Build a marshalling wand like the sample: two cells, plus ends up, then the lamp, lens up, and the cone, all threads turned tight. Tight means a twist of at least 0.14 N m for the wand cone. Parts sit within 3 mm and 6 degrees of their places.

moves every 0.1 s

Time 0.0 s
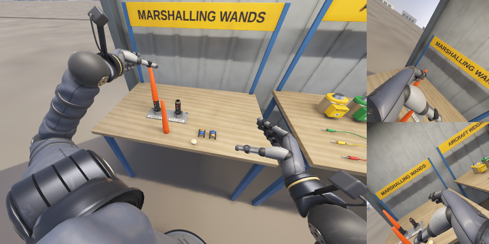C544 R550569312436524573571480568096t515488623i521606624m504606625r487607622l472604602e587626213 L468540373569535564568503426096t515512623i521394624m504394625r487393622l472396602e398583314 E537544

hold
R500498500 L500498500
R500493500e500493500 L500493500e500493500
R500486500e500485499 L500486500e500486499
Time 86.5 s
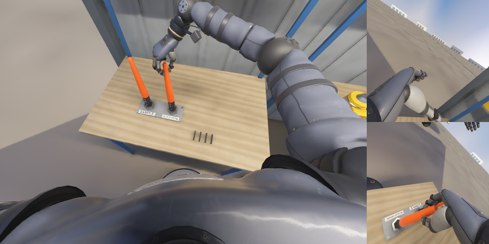C564 R484602364500600500409500459015t515534623i524565625m506563624r490541558l479540552e566559329 L376534312503535594600503496096t515512623i521394624m504394625r487393622l472396602e369577221 E492564

Ri499492498l500501499
R500500500500507500500
R500500500499520500500t501507498i499495499m500498499r499501499l500501499
R501500500500532500500
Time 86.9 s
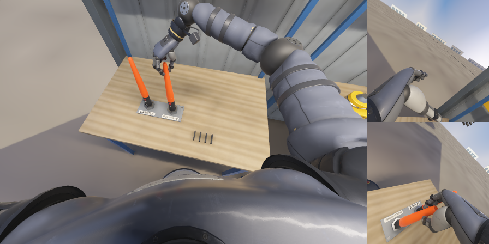C564 R484602365500600500404500472015t514533623i524564625m506563625r490542557l478541551e569560329 L376534312503535594600503496096t515512623i521394624m504394625r487393622l472396602e369577220 E492564

R502500499500539500500
R502500499500543501500r500501499e528488495
R501500499500543501500
R499500499500541500500e510492498
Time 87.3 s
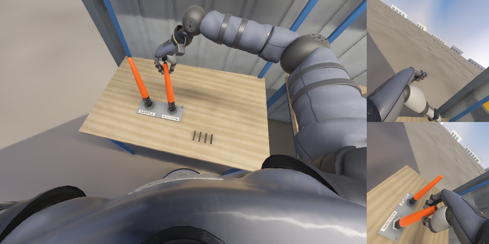C564 R484602365500600500403500524015t514533623i524564625m506563625r490543556l478542551e580556327 L376534312503534594600503496096t515512623i521394624m504394625r487393622l472396602e369577221 E492564

R499500499500542500500t503509498i499495499m500497499
R499500500500544500500t503510497i499494499m500496499
R500500501500546500500t503512496i499493498
R500500500500549500500
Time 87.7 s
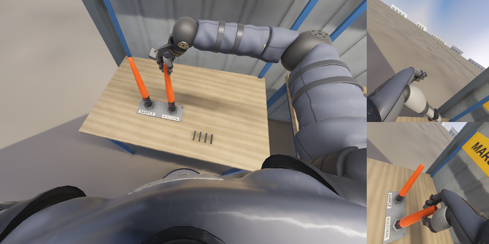C564 R484602364500600500443500582015t514534623i524564626m506563625r490543556l478542551e578555328 L376534312503535594600503496096t515512623i521394624m504394625r487393622l472396602e369577221 E492564

R500500500500552500500t504512496i499492498m500494498
R499500500500554500500e455499507
R499500500500554500500
R499500499500554499500e449501501
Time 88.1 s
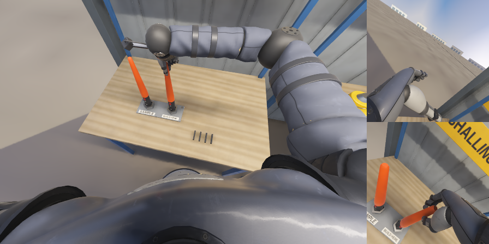C564 R484602364499600501517500598014t515534623i524564626m506563625r490543556l478542551e561555330 L376533312503535594600503496096t515512623i521394624m504394625r487393622l472396602e369577221 E492564

R499501499499554499500e449487499
R500501499499554499500e450472497
R500500499499552499500e453472494 Le499502501
R499500500499544500500
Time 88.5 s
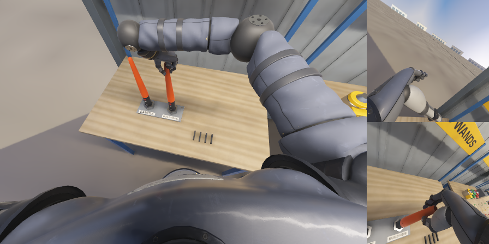C564 R484602364500600500582500557014t515533623i524564626m506563625r490543556l478542551e540547329 L376534312503534594600503496096t515512623i521394624m504394625r487393622l472396602e369577221 E492564

R499500500500533500500e473499494
R501500500500518500500t504511497i498493498m500496499
Rt504509498i498494498m500497499
R501500499
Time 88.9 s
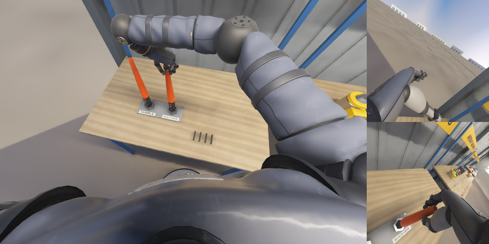C564 R484603364500600501596500529015t515533624i524564626m506563625r490543556l478542551e533547327 L376535312503535594600503496096t515512623i521394624m504394625r487393622l472396602e370578220 E492564

hold
hold
hold
hold
